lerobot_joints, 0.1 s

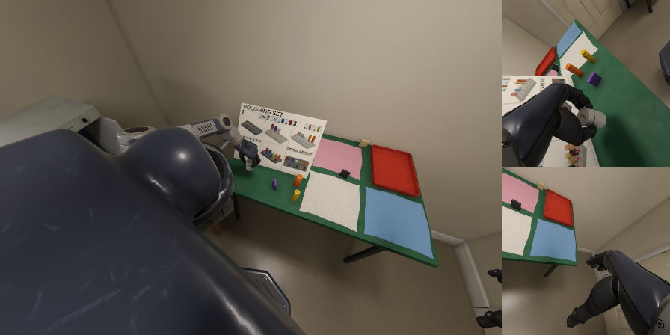R joints 59 57 -62 119 44 -98 34, 461 -239 310, 0 0 -100, 100 0 0, 96, tips 15 -12 123, 21 106 124, 4 106 125, -13 107 122, -28 104 102. L joints 93 72 -106 71 118 -59 -98, 390 473 105, 12 7 -99, -51 86 0, 27, tips 15 -26 124, 25 -67 125, 6 -67 125, -10 -43 56, -22 -42 51. Torso joints 661. Base. Head 52 52. Camera 79 60 735, 38 48 -79, 79 -62 0
{"right_j1.pos": 59.5, "right_j2.pos": 56.9, "right_j3.pos": -62.3, "right_j4.pos": 119.1, "right_j5.pos": 43.9, "right_j6.pos": -98.0, "right_j7.pos": 34.0, "right_grip.pos": 100, "right_thumb_x.pos": 14.9, "right_thumb_y.pos": -12.0, "right_thumb_z.pos": 123.1, "right_index_x.pos": 21.1, "right_index_y.pos": 105.6, "right_index_z.pos": 124.2, "right_middle_x.pos": 3.9, "right_middle_y.pos": 106.3, "right_middle_z.pos": 125.3, "right_ring_x.pos": -12.6, "right_ring_y.pos": 106.7, "right_ring_z.pos": 121.6, "right_little_x.pos": -28.2, "right_little_y.pos": 104.4, "right_little_z.pos": 102.2, "left_j1.pos": 93.4, "left_j2.pos": 72.3, "left_j3.pos": -106.4, "left_j4.pos": 70.9, "left_j5.pos": 118.2, "left_j6.pos": -59.4, "left_j7.pos": -98.2, "left_grip.pos": 28, "left_thumb_x.pos": 14.8, "left_thumb_y.pos": -25.7, "left_thumb_z.pos": 124.3, "left_index_x.pos": 24.7, "left_index_y.pos": -67.3, "left_index_z.pos": 125.4, "left_middle_x.pos": 6.3, "left_middle_y.pos": -67.2, "left_middle_z.pos": 125.0, "left_ring_x.pos": -10.0, "left_ring_y.pos": -42.9, "left_ring_z.pos": 55.8, "left_little_x.pos": -22.0, "left_little_y.pos": -42.3, "left_little_z.pos": 50.9, "t1.pos": 661.4, "forward.pos": 0.0, "left.pos": 0.0, "turn_left.pos": 0.0, "pan.pos": 51.9, "tilt.pos": 52.1}

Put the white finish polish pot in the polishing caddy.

{"right_j1.pos": 59.5, "right_j2.pos": 56.8, "right_j3.pos": -62.4, "right_j4.pos": 119.1, "right_j5.pos": 43.8, "right_j6.pos": -98.0, "right_j7.pos": 33.9, "right_grip.pos": 100, "right_thumb_x.pos": 14.9, "right_thumb_y.pos": -12.0, "right_thumb_z.pos": 123.1, "right_index_x.pos": 21.1, "right_index_y.pos": 105.6, "right_index_z.pos": 124.3, "right_middle_x.pos": 3.9, "right_middle_y.pos": 106.3, "right_middle_z.pos": 125.3, "right_ring_x.pos": -12.6, "right_ring_y.pos": 106.7, "right_ring_z.pos": 121.6, "right_little_x.pos": -28.2, "right_little_y.pos": 104.3, "right_little_z.pos": 102.2, "left_j1.pos": 93.1, "left_j2.pos": 74.5, "left_j3.pos": -105.5, "left_j4.pos": 73.1, "left_j5.pos": 118.8, "left_j6.pos": -59.9, "left_j7.pos": -95.6, "left_grip.pos": 12, "left_thumb_x.pos": 16.9, "left_thumb_y.pos": -43.8, "left_thumb_z.pos": 119.5, "left_index_x.pos": 22.9, "left_index_y.pos": -56.5, "left_index_z.pos": 122.6, "left_middle_x.pos": 6.1, "left_middle_y.pos": -59.7, "left_middle_z.pos": 122.3, "left_ring_x.pos": -10.1, "left_ring_y.pos": -43.1, "left_ring_z.pos": 55.7, "left_little_x.pos": -21.5, "left_little_y.pos": -41.9, "left_little_z.pos": 51.1, "t1.pos": 661.8, "forward.pos": -0.1, "left.pos": 0.0, "turn_left.pos": 0.0, "pan.pos": 51.9, "tilt.pos": 52.1}
